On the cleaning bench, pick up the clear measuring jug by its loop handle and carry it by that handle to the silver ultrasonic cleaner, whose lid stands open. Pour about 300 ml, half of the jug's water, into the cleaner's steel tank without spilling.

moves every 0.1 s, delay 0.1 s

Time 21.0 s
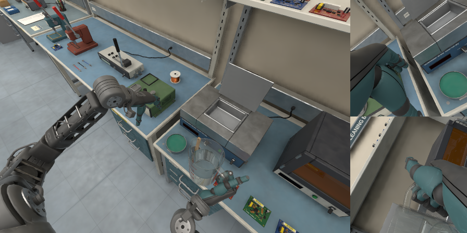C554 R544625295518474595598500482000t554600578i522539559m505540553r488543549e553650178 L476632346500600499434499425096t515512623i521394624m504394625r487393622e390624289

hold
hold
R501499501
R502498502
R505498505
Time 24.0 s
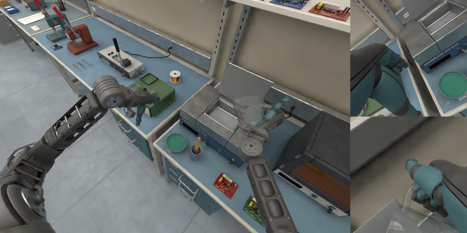C554 R594620355505507600594466497000t554600578i522540559m505540553r488543549e569622219 L476632346500600499434499425096t515512623i521394624m504394625r487393622e390624289

R500499501498500500500
hold
hold
hold
hold
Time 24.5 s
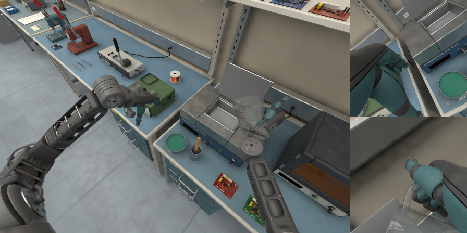C554 R594620355506508599594465498000t554600578i522540559m505540553r488543549e569621219 L476632346500600499434499425096t515512623i521394624m504394625r487393622e390624289

hold
hold
hold
hold
hold
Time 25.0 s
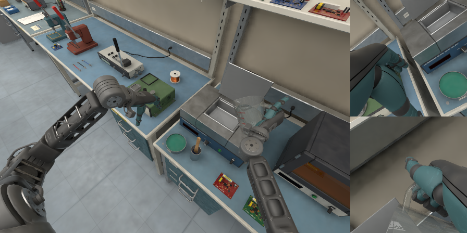C554 R594620355506508599594465498000t554600578i522540559m505540553r488543549e569621219 L476632346500600499434499425096t515512623i521394624m504394625r487393622e390624289

hold
hold
hold
R501498501
hold
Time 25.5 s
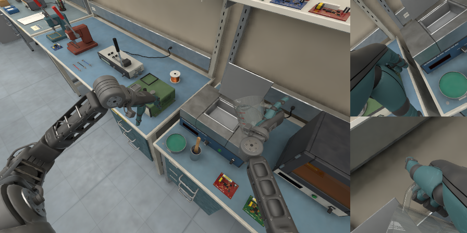C554 R594620355506508599594465498000t554600578i522540559m505540553r488543549e570621219 L476632346500600499434499425096t515512623i521394624m504394625r487393622e390624289

hold
hold
hold
hold
hold
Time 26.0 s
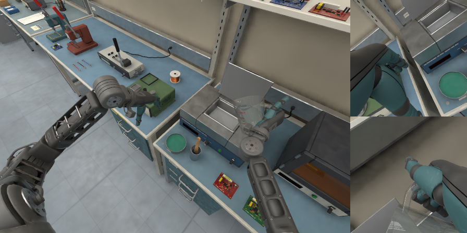C554 R594620355506508599594465498000t554600578i522540559m505540553r488543549e570621219 L476632346500600499434499425096t515512623i521394624m504394625r487393622e390624289

hold
hold
hold
hold
hold
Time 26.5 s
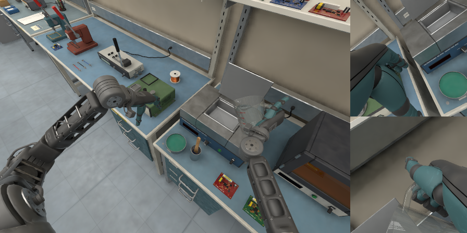C554 R594620355506508599594465498000t554600578i522540559m505540553r488543549e569621219 L476632346500600499434499425096t515512623i521394624m504394625r487393622e390624289

hold
hold
hold
hold
R501498501499500500500
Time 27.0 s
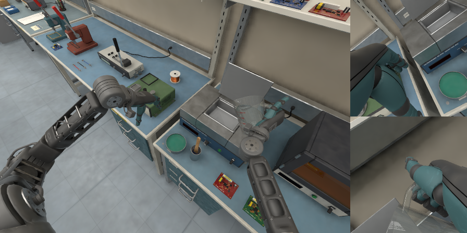C554 R594620355506508599594465498000t554600578i522540559m505540553r488543549e569621219 L476632346500600499434499425096t515512623i521394624m504394625r487393622e390624289

hold
R500498502498500499500
R499498502497500499500
R498498503496500499500
R499498503496500498500
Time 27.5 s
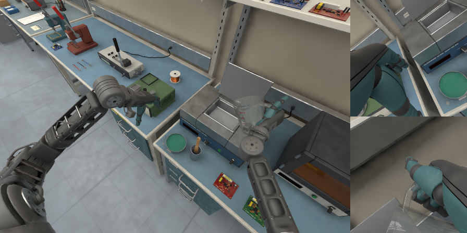C554 R594619356506511599593463499000t554600578i522540559m505540553r488543549e570621219 L476632346500600499434499425096t515512623i521394624m504394625r487393622e390624289

R499498504495500498500
R499499504495500498500
R498498504495500498500
R498499503495500497500
R498498503495500497500
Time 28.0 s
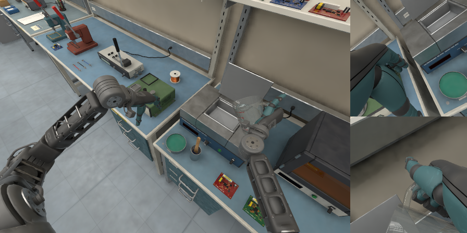C554 R593620357507518598591458502000t554600578i522540559m505540552r488543549e569620220 L476632346500600499434499425096t515512623i521394624m504394625r487393622e390624289

R498499504495500498500
R498499504495500498500
R499499503496500498500
R499499502496500498500
R499499503496500499500
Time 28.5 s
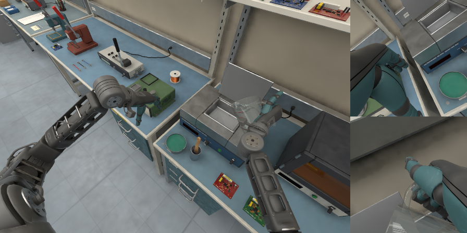C554 R592620358508523597589454504000t554600578i522540559m505540553r488543549e569619221 L476632346500600499434499425096t515512623i521394624m504394625r487393622e390624289

R499499503496500499500
R500499502497500499500
R500499502497500499500
R499499502
R499499502498500499500
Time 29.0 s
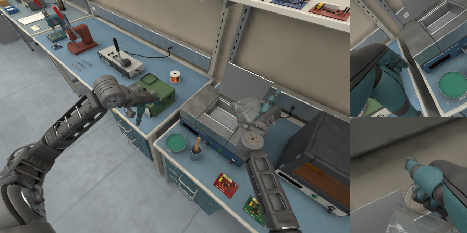C554 R592621359508528596588452506000t554600578i522540559m505540553r488543549e569618222 L476632346500600499434499425096t515512623i521394624m504394625r487393622e390624289

R500499502498500499500
R500499502497500499500
hold
R499499501498500500500
R499499501498500500500
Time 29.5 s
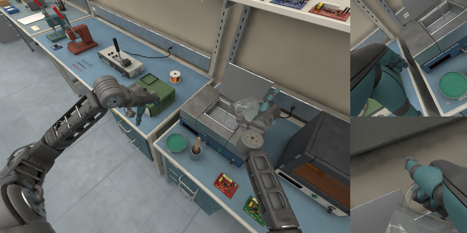C554 R591621360509530595587451507000t554600578i522540559m505540553r488543549e569618222 L476632346500600499434499425096t515512623i521394624m504394625r487393622e390624289

hold
R500499502498500499500
R500499502497500499500
hold
R499499502498500500500e502496502
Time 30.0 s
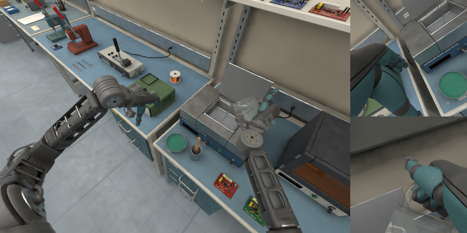C554 R591621360509532594586449509000t554600578i522540559m505540553r488543549e569618223 L476632346500600499434499425096t515512623i521394624m504394625r487393622e390624289

R500499502498500500500e503494502
R500499502498500499500e504494502
Re503496501
R499500501498500500500
R500499501497500500500
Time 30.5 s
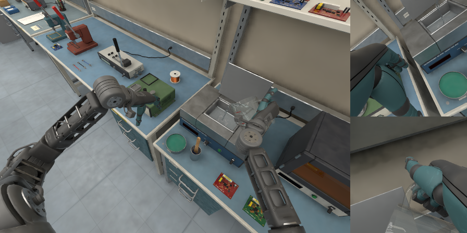C554 R590622361510533594585449509000t554600578i522540559m505540552r488543549e570616224 L476632346500600499434499425096t515512623i521394624m504394625r487393622e390624289

hold
R500498501
R500499501499500500500
hold
hold
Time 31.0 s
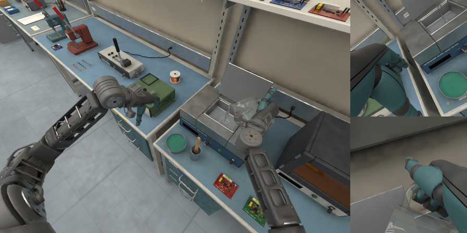C554 R590622361510534593585448510000t554600578i522540559m505540552r488543549e569616224 L476632346500600499434499425096t515512623i521394624m504394625r487393622e390624289

hold
hold
hold
hold
hold
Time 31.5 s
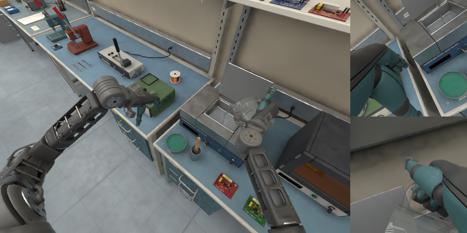C554 R590622361510534593585448510000t554600578i522540559m505540553r488543549e569616224 L476632346500600499434499425096t515512623i521394624m504394625r487393622e390624289

hold
hold
hold
R500499501498500500500
Re504496502
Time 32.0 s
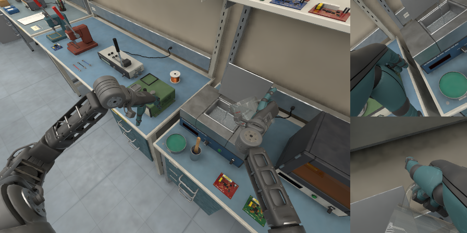C554 R590622361510535593585448510000t554600578i522540559m505540553r488543549e569616224 L476632346500600499434499425096t515512623i521394624m504394625r487393622e390624289

R499499502497500499500
R499500503497500498500e504492504
R498500503496500498500e503492504
R498500503496500498500e503492504
R499501503496500498500
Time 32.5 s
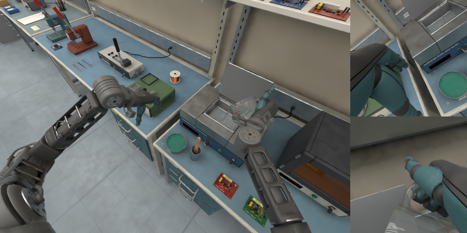C554 R589622362511538592583446512000t554600578i522540559m505540553r488543549e571613225 L476632346500600499434499425096t515512623i521394624m504394625r487393622e390624289

R499501503496500498500e502491505
R499500503
R500499502497500500500e504492503
Re503496502
hold
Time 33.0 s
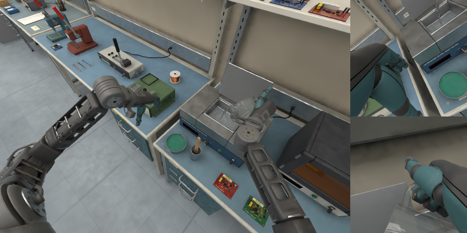C554 R589623363512541590582445514000t554600578i522540559m505540553r488543549e572609227 L476632346500600499434499425096t515512623i521394624m504394625r487393622e390624289

R500499500499500500500
hold
hold
hold
hold
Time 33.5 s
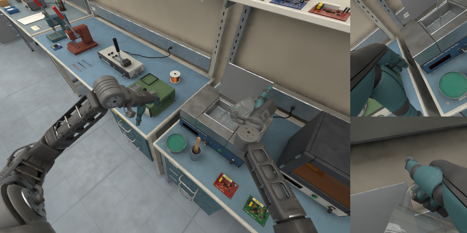C554 R589623363512541590582445514000t554600578i523540559m505540553r488543549e572609227 L476632346500600499434499425096t515512623i521394624m504394625r487393622e390624289

hold
hold
hold
hold
hold
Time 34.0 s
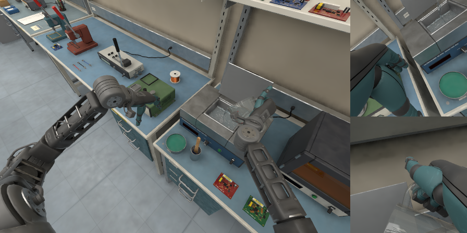C554 R589623363512541590582445514000t554600578i523540558m505540553r488543549e572609227 L476632346500600499434499425096t515512623i521394624m504394625r487393622e390624289

R500499501
hold
R500499501498500499500
R500499501
R499500502r500502497e501494503
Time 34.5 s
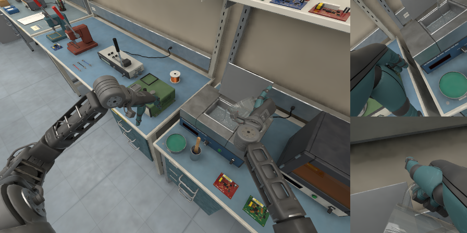C554 R589623363513542590581444515000t554600578i523540558m505540553r488543549e571609227 L476632346500600499434499425096t515512623i521394624m504394625r487393622e390624289

R499500502498500500500e502492503
Re503493503
R500500501497500499500
R499500501
hold
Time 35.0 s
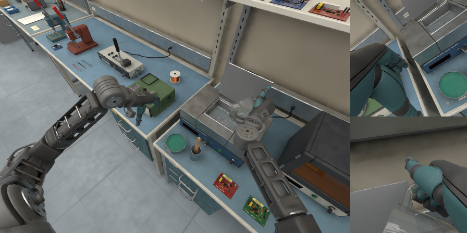C554 R588624364513544589581443516000t554600578i523540558m505540553r488542548e572607228 L476632346500600499434499425096t515512623i521394624m504394625r487393622e390624289

R500499501
R501499500
R501498499500500501500
R502498498501500501500m500503500
R502497497502500502500
